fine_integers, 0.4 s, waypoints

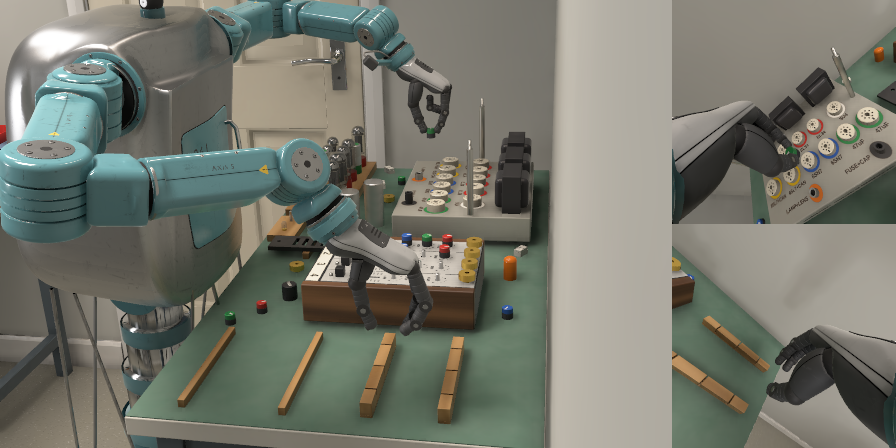R 485 -331 133, -1 0 -100, 100 0 -1, 30, tips 15 24 124, 24 69 126, 6 69 125. L 442 413 180, 0 1 -100, -100 -3 0, 5, tips 15 -32 124, 16 -58 125, 7 -45 63. Base. Camera 675 -1302 643, -23 90 -36, 97 23 -6
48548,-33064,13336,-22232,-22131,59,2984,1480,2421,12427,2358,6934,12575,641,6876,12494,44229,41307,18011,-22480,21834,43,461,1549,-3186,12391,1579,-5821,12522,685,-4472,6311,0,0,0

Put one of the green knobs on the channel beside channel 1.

48568,-33080,13307,-22231,-22132,58,2984,1497,2430,12429,2353,6998,12574,659,6867,12471,43498,31126,16555,-16391,26802,-80,0,1627,-4266,12033,1789,-4836,12132,683,-4470,6296,-3,-7,1
